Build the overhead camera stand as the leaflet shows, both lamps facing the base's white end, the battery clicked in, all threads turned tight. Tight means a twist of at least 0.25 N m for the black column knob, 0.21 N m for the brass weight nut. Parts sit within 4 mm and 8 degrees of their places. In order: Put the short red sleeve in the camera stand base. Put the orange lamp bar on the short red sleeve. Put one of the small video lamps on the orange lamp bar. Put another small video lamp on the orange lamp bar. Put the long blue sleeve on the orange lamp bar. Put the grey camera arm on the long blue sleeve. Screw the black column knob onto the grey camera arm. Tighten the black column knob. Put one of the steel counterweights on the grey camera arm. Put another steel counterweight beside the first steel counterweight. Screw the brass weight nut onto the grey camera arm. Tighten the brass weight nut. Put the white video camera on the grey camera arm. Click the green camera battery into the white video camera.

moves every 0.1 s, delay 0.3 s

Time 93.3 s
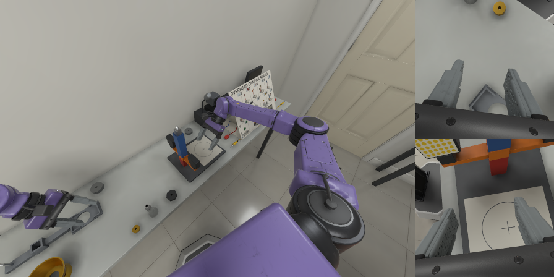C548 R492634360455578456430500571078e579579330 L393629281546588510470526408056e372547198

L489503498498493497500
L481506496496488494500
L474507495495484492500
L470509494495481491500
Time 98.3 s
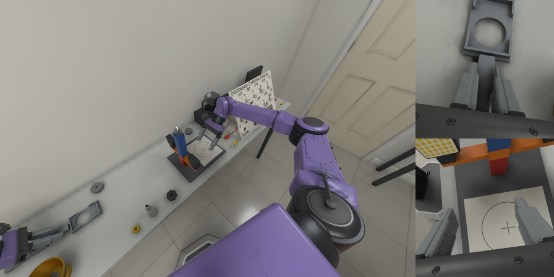C548 R492634360455578456430500571078e579579330 L354656270552571548568500427022e369564195

L501486500
hold
hold
hold
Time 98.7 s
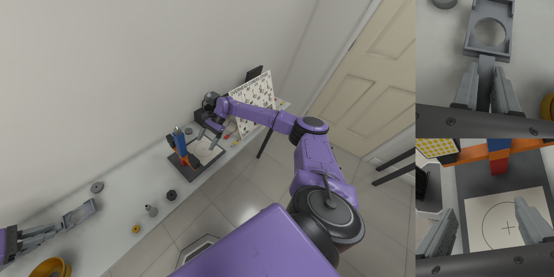C548 R492633360455578456430500571078e579579330 L354647270551571548568500427022e370562189

hold
hold
L500498500
hold
L500498499
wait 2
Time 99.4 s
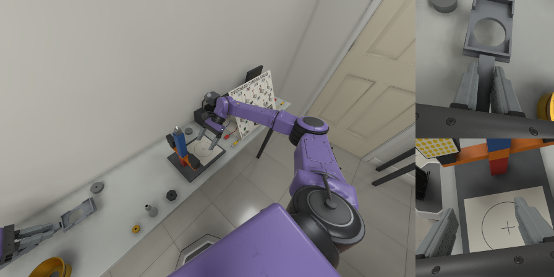C548 R492633360455578456430500571078e579579330 L354646270552571548568500427022e370562188

hold
R506500490 L508493504
R512500479 L516487508
R521500462 L529477514
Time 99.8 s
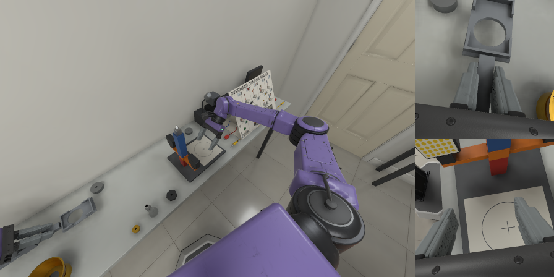C548 R492633360455578456430500571078e579579330 L354646270552571548568500427022e371562188

R528499450 L540469518
R533499441 L547463522e506494483
R534499438 L549461523e505488490
R535500437 L549461524e504481497
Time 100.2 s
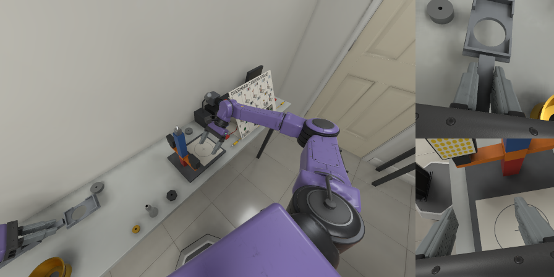C548 R496634352455578456430500571078e585578327 L360641273551571548569500427022e372562185

R534500436 L549461524e504475502
R534500436 L550462524e504472507
R533499439 L550461524500500500500e504472511
R528499448 L550461524
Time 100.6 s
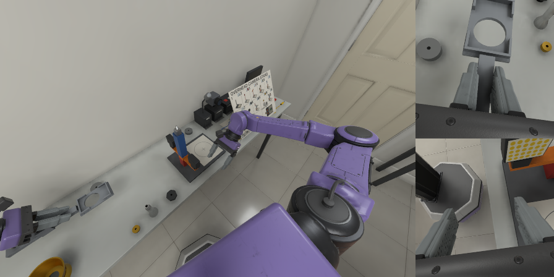C548 R509634329455578457430499571078e605573311 L379627283551571548569500427022e373556182

R521500460 L550461524
R513500476 L549462524
L549462525
L550462525e511468523
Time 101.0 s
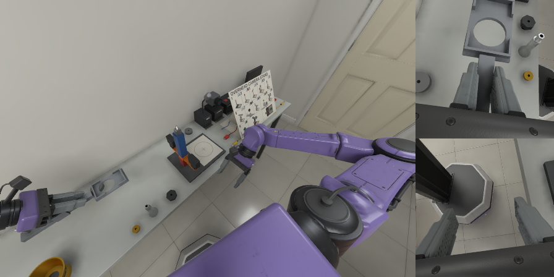C548 R518633312455578457430499571078e613569298 L394616290551571548569500427022e374548185

L550462525e513469524
L550461524500499500500e515469525
L550461524
L550461524
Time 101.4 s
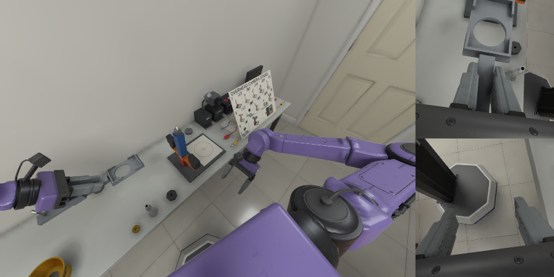C548 R521633308455578456430500571078e616567293 L411603298551572548569500427022e378536192

L551461525
L551462525
L552463526
L553467526e528478530
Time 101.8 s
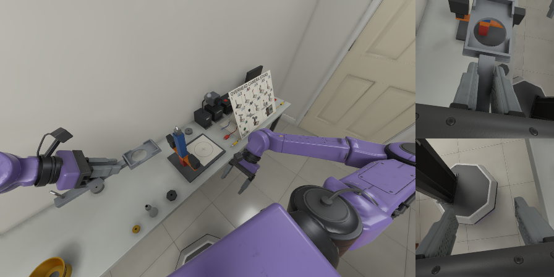C548 R521634308455578456430500571078e616567293 L427591307550572548570500428022e384525201

L555471527e530480532
L557477528e532483535
L557483528e533485535
L549489523e529489531
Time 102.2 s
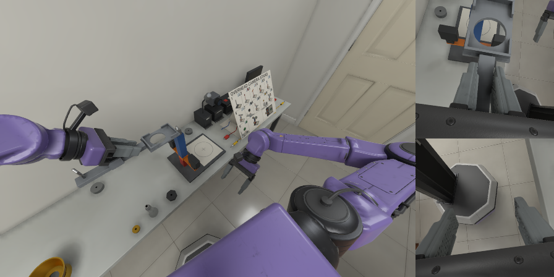C548 R520634308455578456430500571078e616567293 L445579315550572548570500428022e393515211

L538494518e522493524
L522497510e513497515
L510498505e506500508
Le501501503
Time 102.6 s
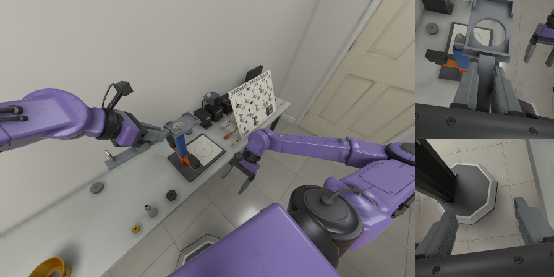C548 R520634308455578456430500571078e615567293 L462574324550572548570500428022e404509222

hold
hold
L500498500500499500500
hold
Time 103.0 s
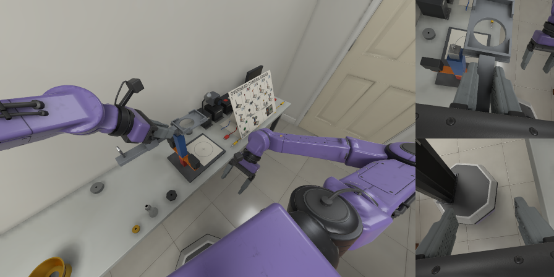C548 R521633308455578456430500571078e616567293 L466574326550572548570500428022e408508226

hold
hold
L503500508
L507501518
L512502532
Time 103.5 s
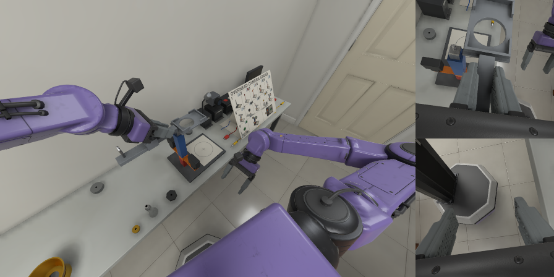C548 R520633308455578456430500571078e616567293 L466573326550572549570500429022e408508226

L515503541
L517504547e517514543
L518504548
L518503548
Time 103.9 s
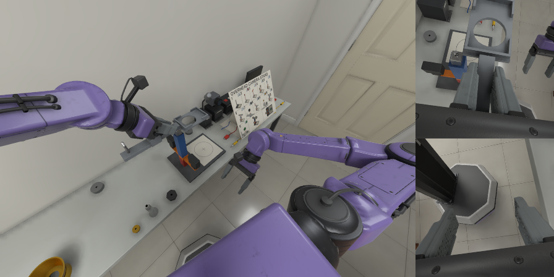C548 R521633308455578456430500571078e616567293 L468574331550572549570500429022e410509231

L517504546
L514509537
L510516526
L505522514
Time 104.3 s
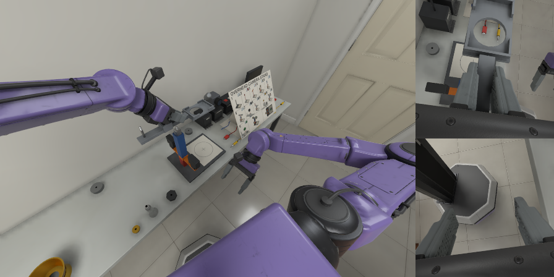C548 R520634308455578456430500571078e616567293 L474576348550572548570500428022e417514246

L501524505
L499524500
L499522499
L500518499
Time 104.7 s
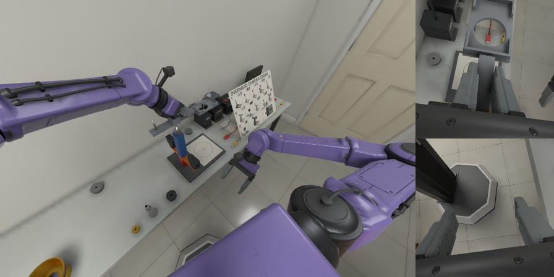C548 R520634308455578456430500571078e615567292 L478581358550572548570500429022e422520255

L500513500
hold
hold
L500500499
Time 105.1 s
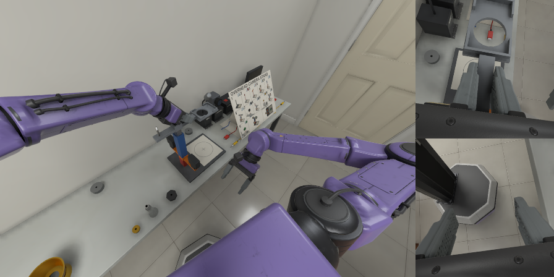C548 R520634308455578456430500571078e616567293 L478589359550572549570500429022e421523258

hold
hold
L500504499
L499510499
L499513499
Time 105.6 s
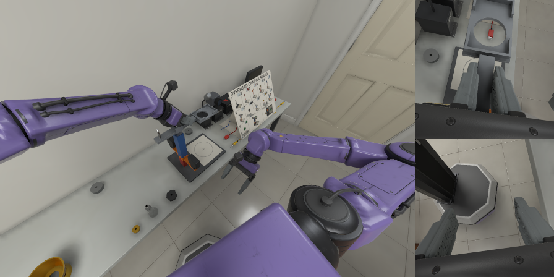C548 R520634308455578456430500571078e616567293 L478591359550572549570500429022e421524258

L499512499
L500508500
hold
hold
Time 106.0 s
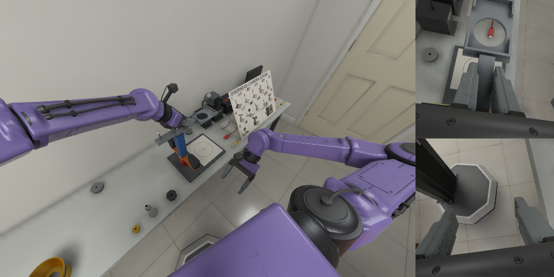C548 R520634308455578456430500571078e616567293 L478594359550572549570500429022e421525259

hold
hold
R493493500 L500500499500500500519
R485486500499499500500 L499499498
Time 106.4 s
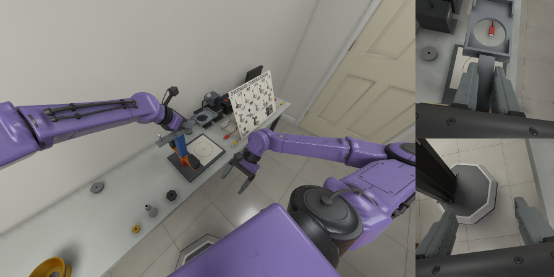C548 R520634308455578456430500571078e615567293 L478596359550572549570500429022e421526260

R472475501498498500500 L495493494
R462467501497498499500 L488484489
R453464500497498498500 L481473483e482485478
R447465497498497497500 L475466478
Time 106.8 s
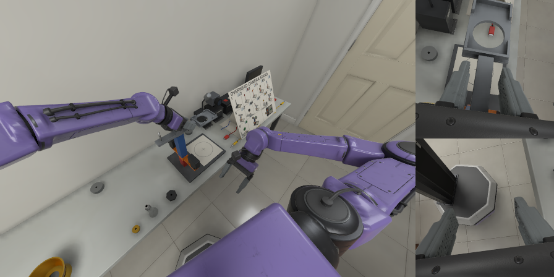C548 R517631308455577455429500571078e615568294 L478596358550572549570500429041e421525260

R444471494499496495500 L470460480502499498500
R442476492500495493500 L465458485504497495500
R441484490503495491500e432506555 L458457494507493491500
R441492488506496489500e424504549 L451459501510490489500
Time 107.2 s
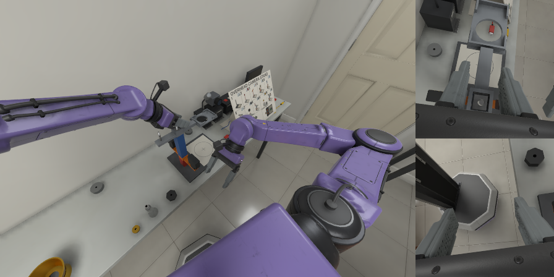C548 R502619308459577451427505568078e606571308 L471586353550572549570500429041e416521253

R443503487510496487500 L443467504512487488500
R447512488513497486500 L439478502512485489500
R454522491516498486500 L436491497511482490500
R461529495518500487500 L434502493510480492500
